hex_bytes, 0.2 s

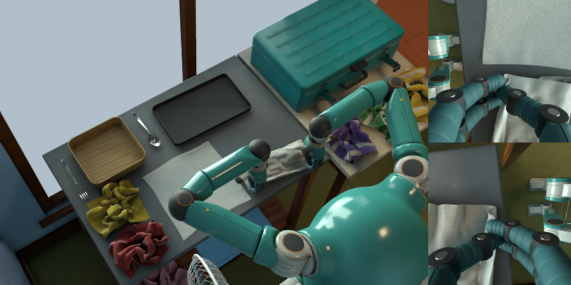R 379 1647 928, 4 100 -1, 51 -3 -86, 0, tips 0 -2 140, 12 -6 141, -12 4 147. L 174 1649 836, 2 100 -2, -52 3 85, 0, tips 0 5 145, 12 -3 147, -12 -4 148. Base. Camera 2466, 2 85 52, 100 -2 0

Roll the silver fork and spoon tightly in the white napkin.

800800800800800800FD38007A781180086081180084F80D8067F6827800800800FFF80087784C80078C83E80078683C800800800
